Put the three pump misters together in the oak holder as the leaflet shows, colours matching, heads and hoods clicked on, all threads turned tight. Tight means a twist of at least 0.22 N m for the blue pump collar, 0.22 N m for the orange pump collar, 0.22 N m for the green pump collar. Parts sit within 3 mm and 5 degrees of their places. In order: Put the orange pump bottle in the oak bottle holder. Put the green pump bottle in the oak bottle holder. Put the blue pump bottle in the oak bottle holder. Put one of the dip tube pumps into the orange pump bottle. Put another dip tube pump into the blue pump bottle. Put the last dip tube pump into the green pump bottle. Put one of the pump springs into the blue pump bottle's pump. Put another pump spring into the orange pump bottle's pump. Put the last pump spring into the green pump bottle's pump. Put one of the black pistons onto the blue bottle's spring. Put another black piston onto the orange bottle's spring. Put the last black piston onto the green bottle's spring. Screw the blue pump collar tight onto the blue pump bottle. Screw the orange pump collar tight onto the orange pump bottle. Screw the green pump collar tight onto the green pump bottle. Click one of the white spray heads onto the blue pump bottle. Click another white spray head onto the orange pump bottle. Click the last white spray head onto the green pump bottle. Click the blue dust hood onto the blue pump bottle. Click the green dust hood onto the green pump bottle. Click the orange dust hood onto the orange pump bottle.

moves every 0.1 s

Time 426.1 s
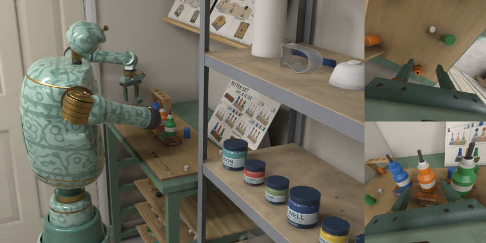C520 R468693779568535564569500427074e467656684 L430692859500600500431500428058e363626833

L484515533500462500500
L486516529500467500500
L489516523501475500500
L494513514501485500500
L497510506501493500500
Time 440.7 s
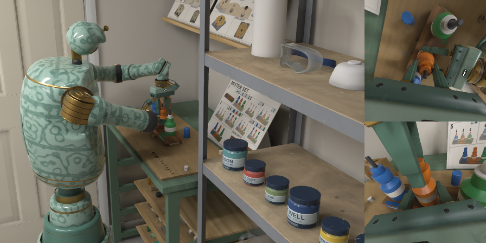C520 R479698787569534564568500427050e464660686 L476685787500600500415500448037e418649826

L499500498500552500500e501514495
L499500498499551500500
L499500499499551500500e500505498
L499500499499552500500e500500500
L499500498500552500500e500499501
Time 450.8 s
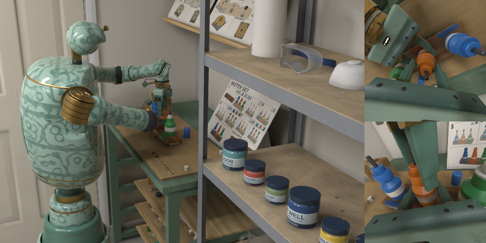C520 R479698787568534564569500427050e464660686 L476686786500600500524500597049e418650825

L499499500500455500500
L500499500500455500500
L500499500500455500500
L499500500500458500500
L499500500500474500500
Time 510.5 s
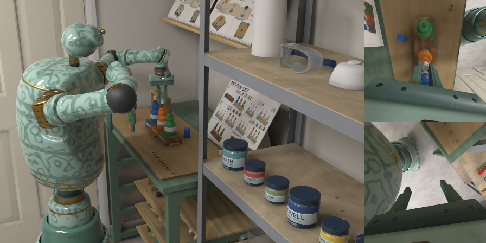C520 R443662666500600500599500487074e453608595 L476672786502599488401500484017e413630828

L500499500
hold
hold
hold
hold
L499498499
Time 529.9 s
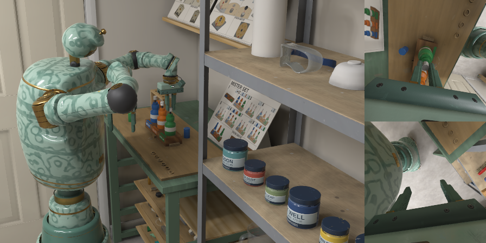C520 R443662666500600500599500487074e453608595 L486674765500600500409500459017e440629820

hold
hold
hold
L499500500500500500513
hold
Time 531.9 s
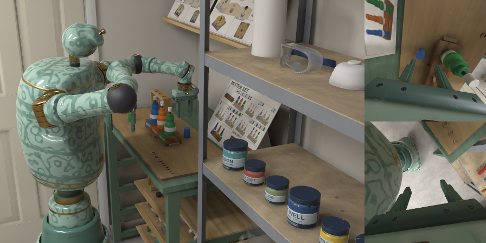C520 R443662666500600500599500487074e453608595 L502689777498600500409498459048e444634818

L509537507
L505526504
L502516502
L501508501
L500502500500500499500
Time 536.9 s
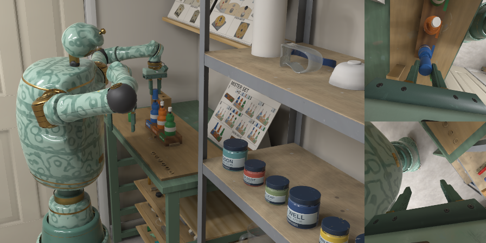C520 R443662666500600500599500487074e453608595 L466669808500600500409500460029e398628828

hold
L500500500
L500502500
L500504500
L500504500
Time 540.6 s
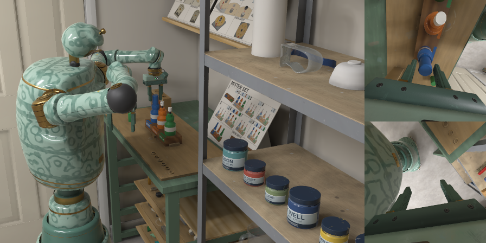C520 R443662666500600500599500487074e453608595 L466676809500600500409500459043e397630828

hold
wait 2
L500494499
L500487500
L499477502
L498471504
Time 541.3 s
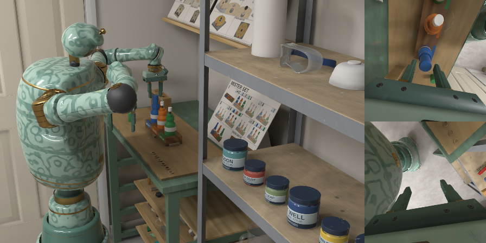C520 R443662666500600500599500487074e453608595 L466671809500600500409500459043e397628828

L497474510
L497482516
L497490514
L497495509
L499497505501500500500
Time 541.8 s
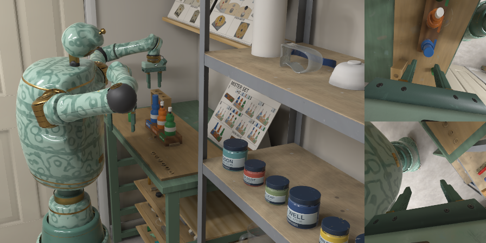C520 R443662666500600500599500487074e453608595 L464662815500600499409500459043e396626828

hold
hold
L499500500
B500500501
B499499508
B498498521
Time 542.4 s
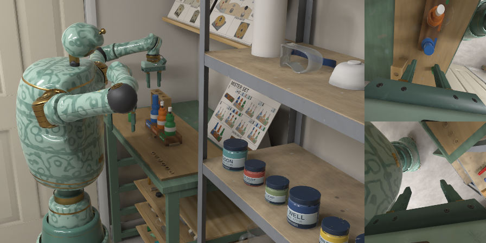C520 R443662666500600500599500488074e454608596 L463662816500600500409500458043e394626828

B497497535
B496496547
B496495557
B495495565
B494494570
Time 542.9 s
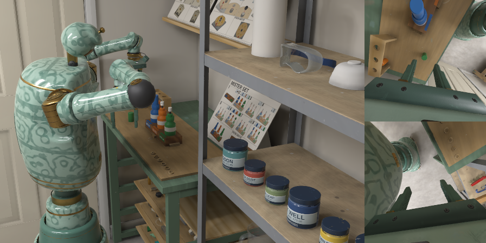C520 R445662677500600500600500507074e469608610 L436662828500600500419500442043e366626826

B494494571
B494494569
B495494563
B496495554
B496497543
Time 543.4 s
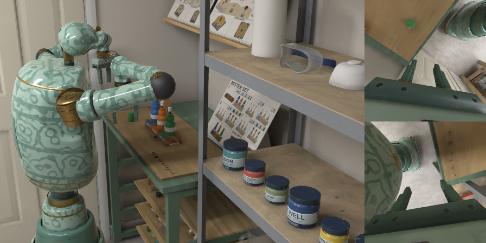C520 R443662691500600500595500531074e483608631 L397662835500600500435500424043e330626816

B497498530
B499498516
hold
hold
hold
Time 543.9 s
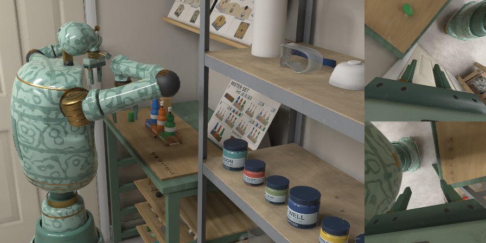C520 R443662694500600500593500537074e486608637 L388662835500600500440500420043e322626812

hold
hold
hold
L506504500500500500505
L512509500
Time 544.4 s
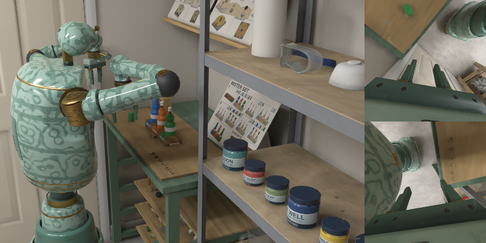C520 R443662694500600500593500537074e486608637 L389662835500600500440500420043e323626812

L522517500
L532524499
L538528499
L540530500
L541530500
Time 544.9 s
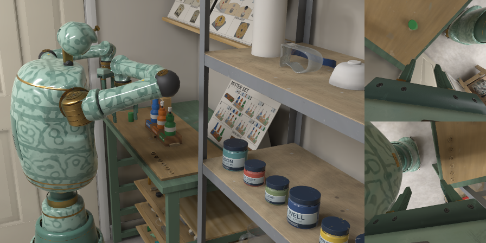C520 R443662694500600500593500537074e486608637 L407676835499600499440499420048e337628820

L541530499
L540531499
L538530500501500499500
L532528500
L524524499
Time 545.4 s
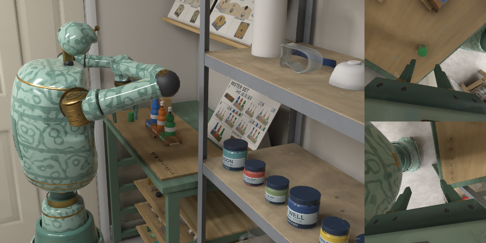C520 R443662694500600500593500537074e486607637 L428693835499600500440499420048e357632826

L513518499
L505512500
L502506500
hold
hold
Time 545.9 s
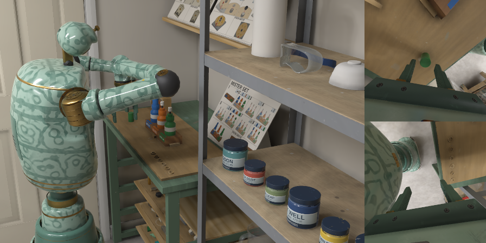C520 R443662694500600500593500537074e486608637 L432699835500600500440500420048e361634827

hold
hold
L499504500
L499511500
L499516500
L499518499
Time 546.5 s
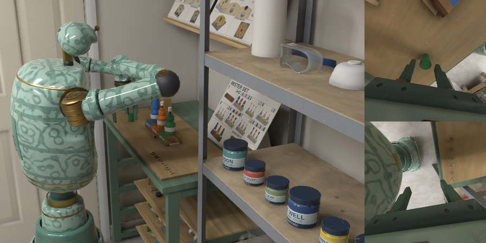C520 R443662694500600500593500537074e486608637 L432703835500600500440500420048e361635827

L500515499
L500510499
hold
hold
hold
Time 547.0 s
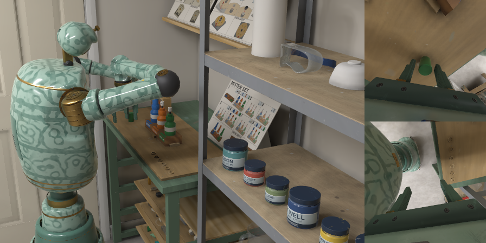C520 R443662694500600500593500537074e486608637 L432708835500600500440500420048e362636827

L499500500500500500474
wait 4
L500499500500500500492
hold
hold
hold
L500493498
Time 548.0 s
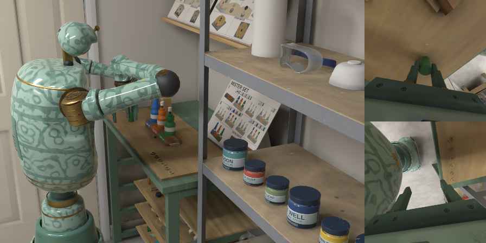C520 R443662694500600500593500537074e486608637 L432708835500600500440500420029e362636827

L501485495
L504477483e500491501
L507473470
L508474460
L509476453
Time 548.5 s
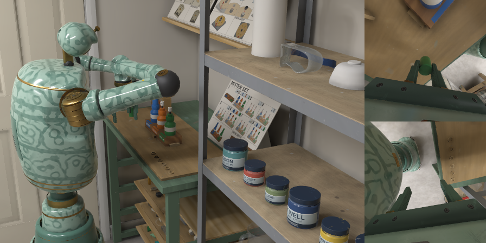C520 R443662694500600500593500537074e486608637 L434696823500600501440501420029e362633827

L511477452
L513478452
L516477453
L518477455
L522477458
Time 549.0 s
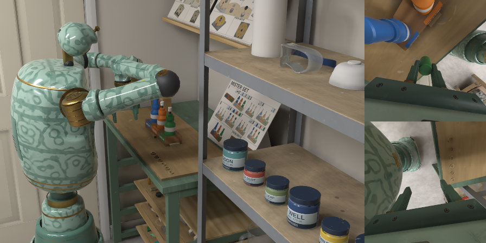C520 R443662694500600500593500537074e486608637 L443684797501600501440501420029e377630827

L527476461500500501500
L531476464
L534477467
L538478470
L540478473
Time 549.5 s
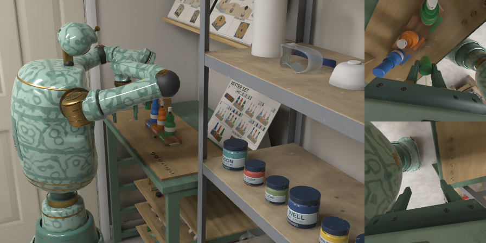C520 R443662694500600500593500537074e486608637 L461671778499600501440500420029e402622819

L541478475
L540479476
L536484479
L530490483
L519498489
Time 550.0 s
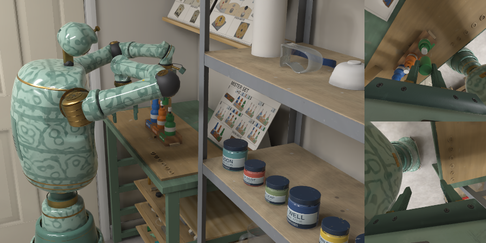C520 R443662694500600500593500537074e486608637 L481661765499600500440499420029e422615804

L510504495
L503504499500500499500
hold
hold
hold
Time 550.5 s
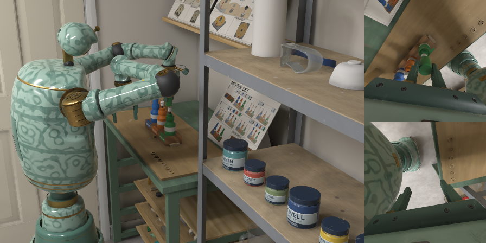C520 R443662694500600500593500537074e486608637 L484663764500600500440500420029e424616803

L502506501
L504512502
L503513501
L500511500
L499506499
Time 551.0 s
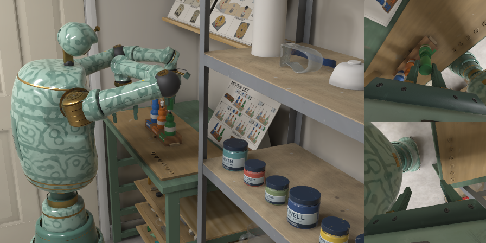C520 R443662694500600500593500537074e486608637 L485668765500600500440500420029e424619803

hold
hold
hold
L499502500
L499504500
L500504500
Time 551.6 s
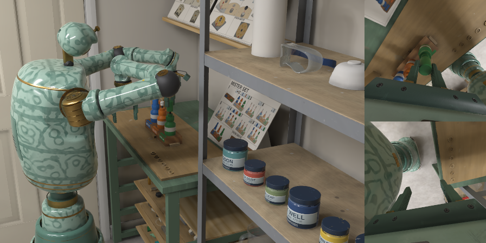C520 R443662694500600500593500537074e486608637 L485670764500600500440500420029e424620803

L500504500
L499504500
L499504500
L499504500
L500504499
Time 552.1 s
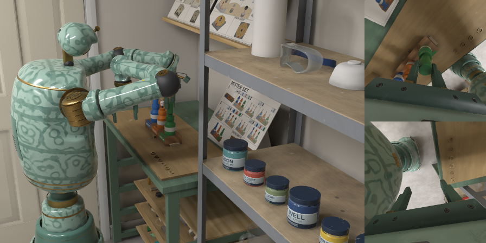C520 R443662694500600500593500537074e486608637 L485672765500600500440500420029e424622803

L500503499
L500502500
L499502500500500499500
hold
L499502500
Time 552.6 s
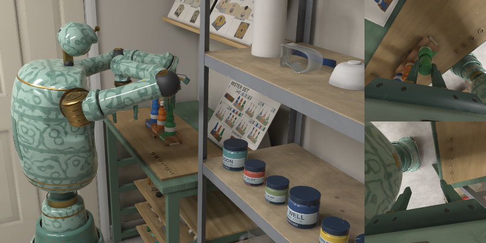C520 R443662694500600500593500537074e486608637 L485674764501600500440500420029e424623804

L500502500
L500501500
hold
L499500500
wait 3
L499500499
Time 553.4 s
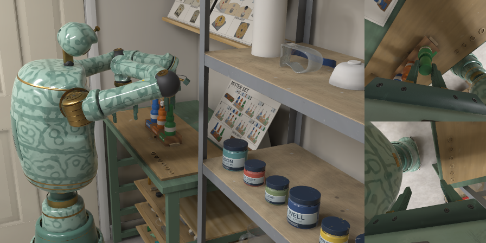C520 R443662694500600500593500537074e486608637 L485674765500600500440500420029e424623804

L499502499
L500504500
L500504500
L500503500
L499504500
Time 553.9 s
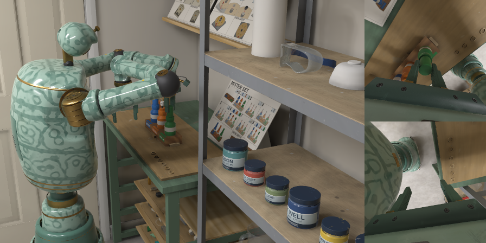C520 R443662694500600500593500537074e486608637 L485676764501600500440501420029e424624804

L499506500
L500508500
hold
L500508500500500501500
hold
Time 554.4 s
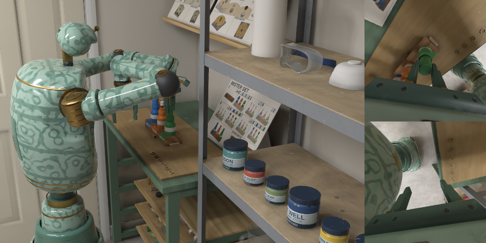C520 R443662693500600500593500537074e486608637 L485676764500600500440500420029e424625804

hold
L499504500
L499501500500500500514
L500500500
hold
L499498500
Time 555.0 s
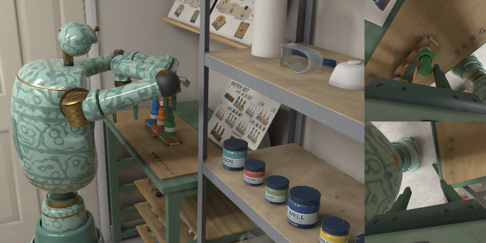C520 R443662694500600500593500537074e486608637 L485676764500600500440500420043e424625804

hold
hold
hold
hold
L500492500
L499482501500500501500
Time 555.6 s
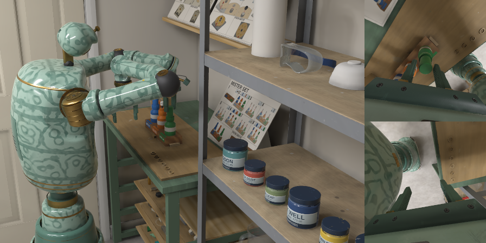C520 R443662694500600500593500537074e486608637 L485674765500600500440500420043e424624804

L497469504501502502500
L495460511503505504493
L490468526507510508500
L484483541511515512500
L481496549514518513500
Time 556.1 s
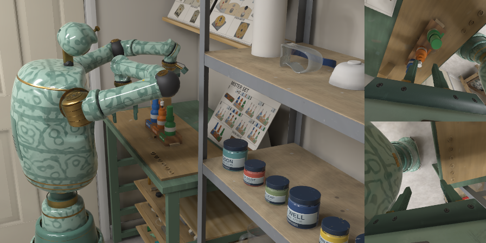C520 R443662694500600500593500537074e486608637 L480659778488598514426500432036e422612803

L481504551516519513500
L482506551517519512500e492498507
L483506551517519511500e489494509
L483506551518519509500e485496512
L483506551519520508500e482503514
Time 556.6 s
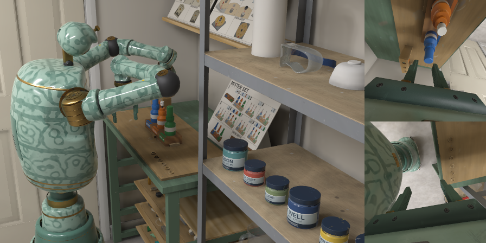C520 R443662694500600500593500537074e486608637 L470662806481585550407501463036e416610808

L484506551519520507500e480508517
L486506550519519505500
L487508549519519503500
L487511548520520502500
L488514547520519501500
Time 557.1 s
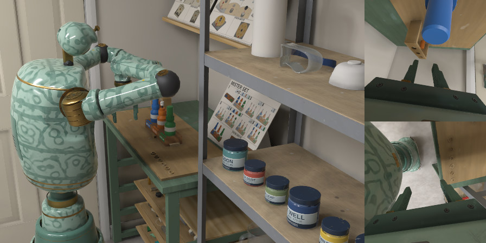C520 R443662694500600500593500537074e486608637 L463667834499560580400500499036e401621819

L489518545519518499500
L490524541518518498500
L491530538516517497500
L492537531514515497500
L493543524511512497500
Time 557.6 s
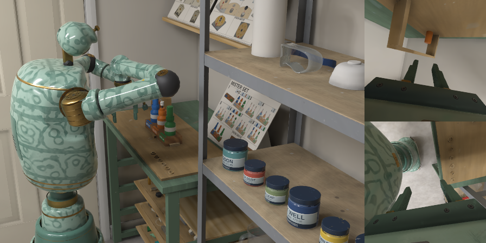C520 R443662694500600500593500537074e486608637 L458683855525533591404500527036e382635826

L495542515507508498500
L497537507503505499500
L498527502
L499517500
L499508500
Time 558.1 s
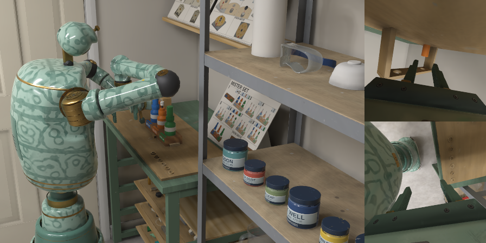C520 R443662694500600500593500537074e486608637 L457698858531528591405500532036e382641825

hold
hold
hold
L503501504501500499500
L506502510501499499500
L508504517500498500500
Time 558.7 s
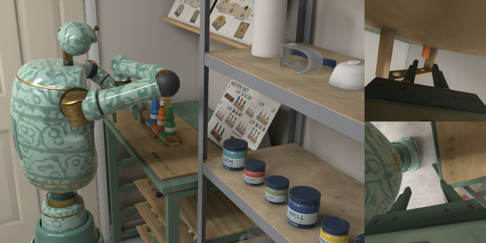C520 R443662694500600500593500537074e486608637 L458699860531527591405500532036e384642825

L510505523500498500500
L510506525
L509507526
L508507525
L507505522500500500500e512500496
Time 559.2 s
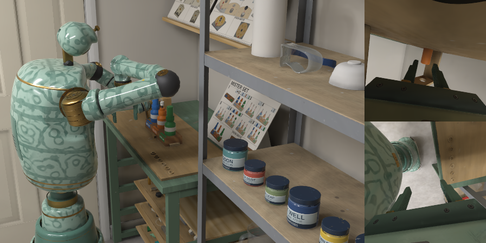C520 R443662694500600500593500537074e486608637 L463703874529527592404500530036e390644823

L505504516
L503502510
hold
L500499501
hold
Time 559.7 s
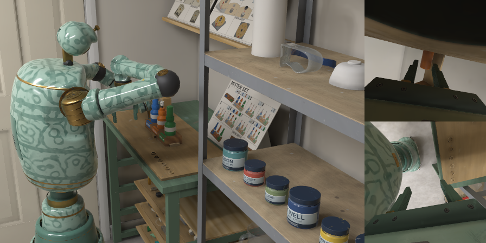C520 R443662694500600500593500537074e486607637 L465704879529527592404500530036e393644822

hold
hold
L499500502
L499501504
L500502504
L501501504
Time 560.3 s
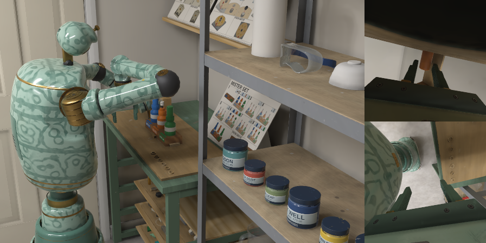C520 R443662694500600500593500537074e486607637 L465705881528527592404500530036e393645821

L501500504
L501501504
L501501504
L501500504
L501500504
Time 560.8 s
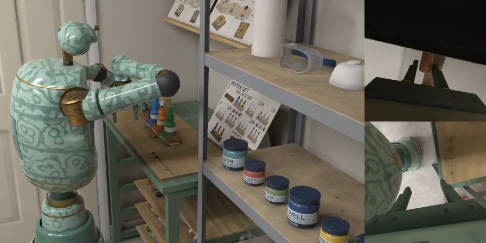C520 R443662694500600500593500537074e486607637 L466705883528527592404500530036e394645821

L501501504
L501501504
L501501504
hold
hold
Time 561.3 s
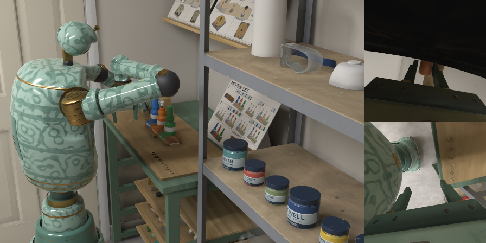C520 R443662694500600500593500537074e486607637 L466706885529527592404500530036e396646820

hold
hold
L499499500500500500487
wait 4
L500500500500500500493
hold
hold
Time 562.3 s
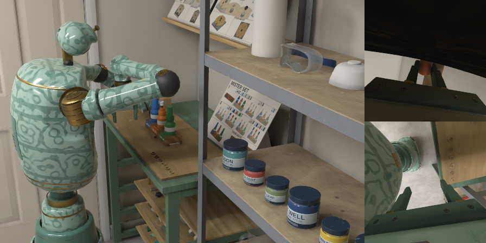C520 R443662694500600500593500537074e486607637 L466706885528527592404500530029e396646820

L497497493
L495495486
L492492477
L490491471
L489490468
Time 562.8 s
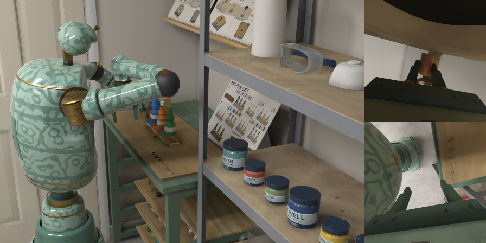C520 R443662694500600500593500537074e486608637 L463703874529528592405500530029e390644823

L490489467500499500500
L490488468e490493504
L490485471
L493474478
L496461487
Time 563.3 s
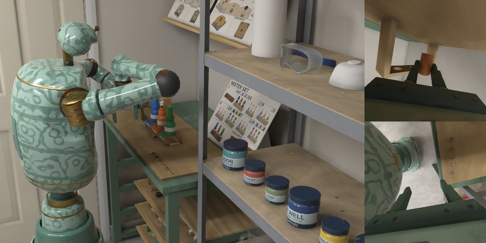C520 R443662694500600500593500537074e486608637 L458692859528528592404500530029e383640825

L498453494
L501450496500501500500
L504451488500503500500
L506456477500505500500e495485501
L509465465501507500500
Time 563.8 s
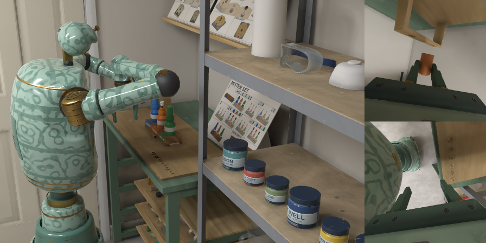C520 R443662694500600500593500537074e486608637 L460667851534528590406500535029e376632827

L512474457500509500500
L513482452500510500500
L513487450500510500500
L513492449500511500500e522497496
L513495448500511500500
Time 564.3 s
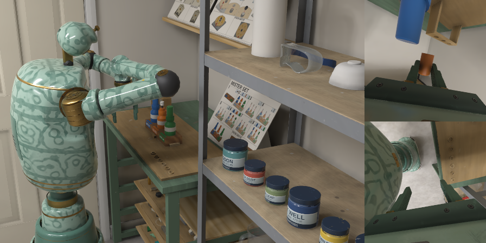C520 R443662694500600500593500537074e486608637 L467659824551528581415500553029e384630826

L513495447500511500500
L513496448499511500500
L513497448499511500500
L512498450500510500500e533500487
L510501457500509500500
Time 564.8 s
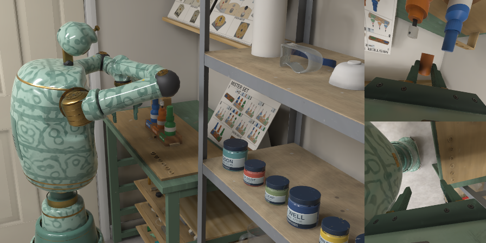C520 R443662694500600500593500537074e486607637 L474658796566529569428500569029e401631820

L508504466500507500500
L504507479500505500500
L502507490
L500504496
hold
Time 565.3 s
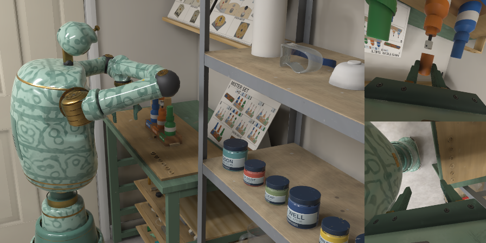C520 R443662694500600500593500537074e486608637 L476661787570529565432500573029e408633816

L500500500
hold
L500500500
L501504499
L502509499500501499500
L501513499
